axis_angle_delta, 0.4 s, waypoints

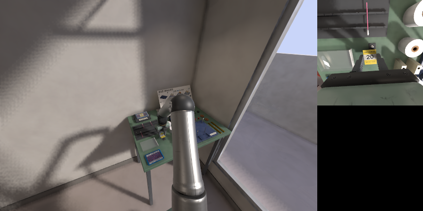R 572 -172 38, 0 0 -100, 5 -100 0, 38. Base. Camera 14 113 719, 77 -35 -53, -41 -91 0

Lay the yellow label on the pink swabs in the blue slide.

position: -9.5 10.1 1.4; rotation: 0.04 0.18 -0.98 1.1; gripper: 3.5
